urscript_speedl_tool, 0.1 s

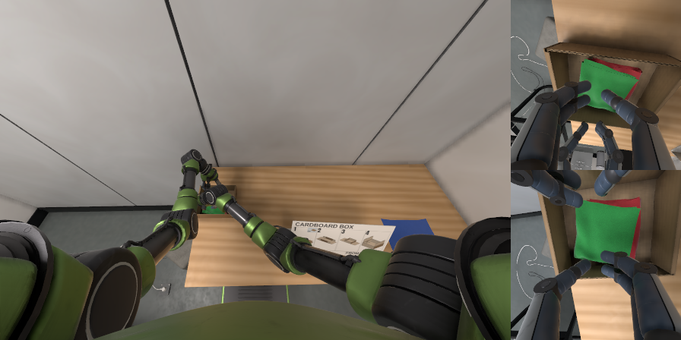R -247 869 359, -7 98 19, 100 7 1, 14, tips 0 -16 146, 12 15 147, -12 15 147. L -249 868 457, -7 98 -20, 100 7 1, 14, tips 0 16 145, 12 -15 147, -12 -15 146. Base. Camera 971, 0 83 56, 100 0 0

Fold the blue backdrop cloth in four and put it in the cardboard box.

speedl(in_tool([0.020, -0.007, -0.103, 0.00, 0.00, 0.00]), a=5) # right
rq_move(227) # right
set_thumb([0.000, 0.000, 0.000]) # right
set_index([0.000, 0.000, 0.000]) # right
set_middle([0.000, 0.000, 0.000]) # right
speedl(in_tool([-0.020, -0.008, -0.103, 0.00, 0.00, 0.00]), a=5) # left
rq_move(226) # left
set_thumb([0.000, 0.000, 0.000]) # left
set_index([0.000, 0.000, 0.000]) # left
set_middle([0.000, 0.000, 0.000]) # left
set_base([0.000, 0.000, 0.00])
